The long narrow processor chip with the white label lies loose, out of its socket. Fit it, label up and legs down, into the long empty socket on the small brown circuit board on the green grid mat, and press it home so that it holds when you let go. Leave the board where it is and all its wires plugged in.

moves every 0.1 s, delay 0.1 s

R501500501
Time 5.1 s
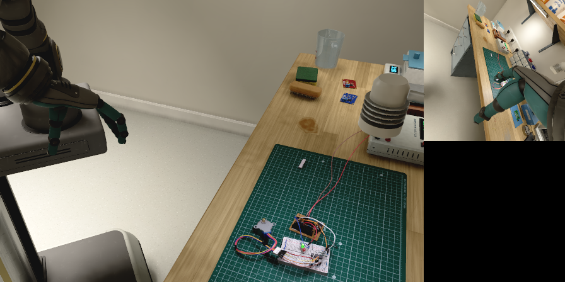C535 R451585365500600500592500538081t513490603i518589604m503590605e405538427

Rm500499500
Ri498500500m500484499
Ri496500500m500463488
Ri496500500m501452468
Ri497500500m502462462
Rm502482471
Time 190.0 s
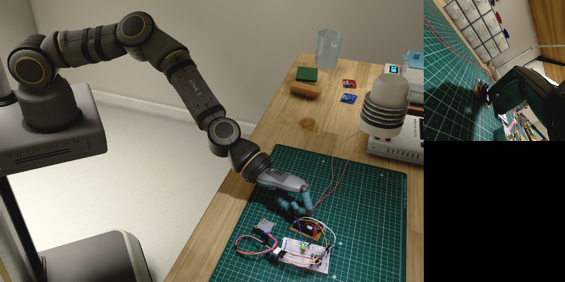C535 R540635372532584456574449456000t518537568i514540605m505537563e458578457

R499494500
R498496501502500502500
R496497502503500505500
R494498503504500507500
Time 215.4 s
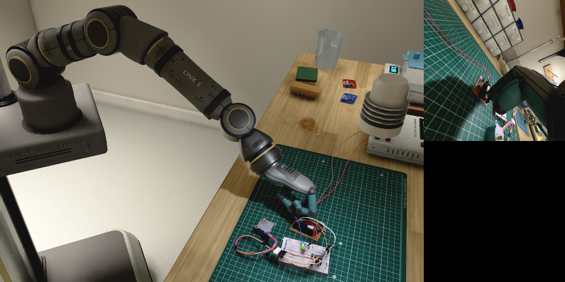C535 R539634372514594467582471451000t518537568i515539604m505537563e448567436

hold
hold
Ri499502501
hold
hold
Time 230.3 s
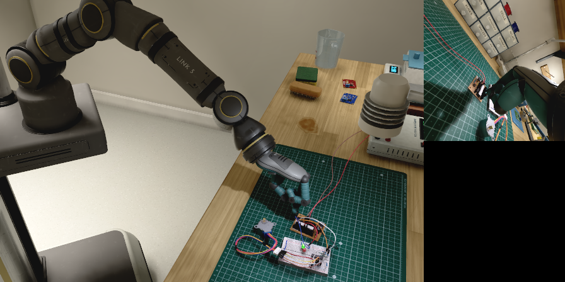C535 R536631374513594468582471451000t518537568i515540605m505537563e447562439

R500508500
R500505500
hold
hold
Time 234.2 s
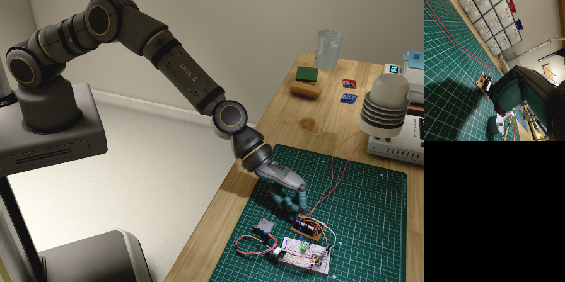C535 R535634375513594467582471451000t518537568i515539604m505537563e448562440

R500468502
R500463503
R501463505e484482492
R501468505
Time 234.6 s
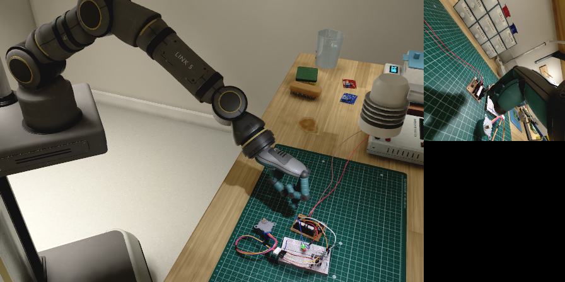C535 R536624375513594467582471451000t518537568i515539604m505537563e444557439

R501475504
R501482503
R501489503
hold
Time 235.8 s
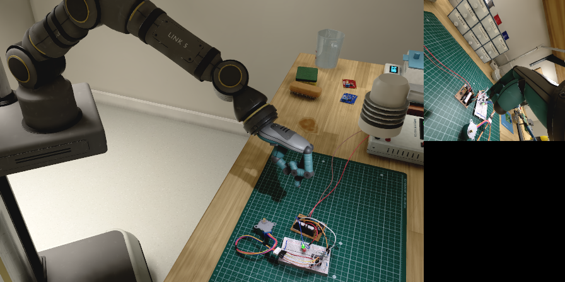C535 R536615377513594468582471450000t518537568i515539604m505537563e441553437

hold
hold
hold
hold
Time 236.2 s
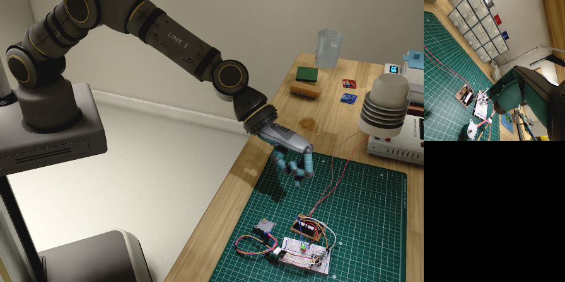C535 R536615377513594468582471450000t518537568i515539604m505537563e441553437

done
